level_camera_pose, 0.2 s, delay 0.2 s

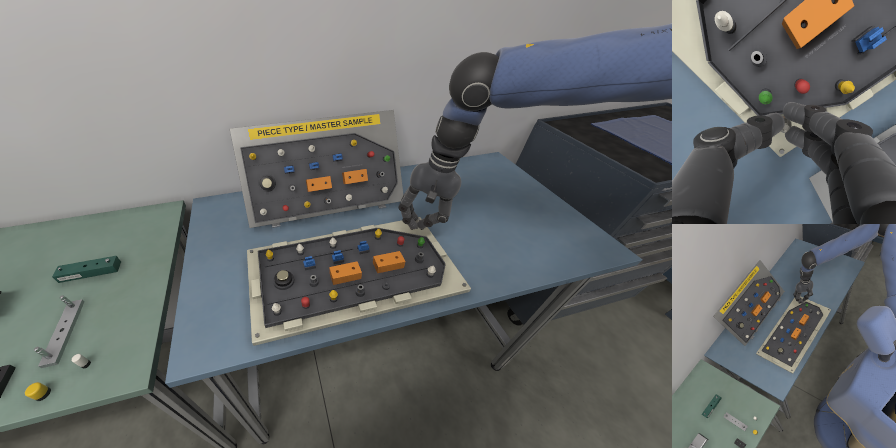R 215 519 563, -9 99 6, -90 -10 43, 0, tips 0 -11 176, 15 8 176, -15 12 178. Head -2 43. Camera 594, 0 68 73, 100 0 0
R554630391491599506410490543000t500500500i500500500m500500500 E500500

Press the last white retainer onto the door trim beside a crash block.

R540630368491599506410489543000t500504498m500494498
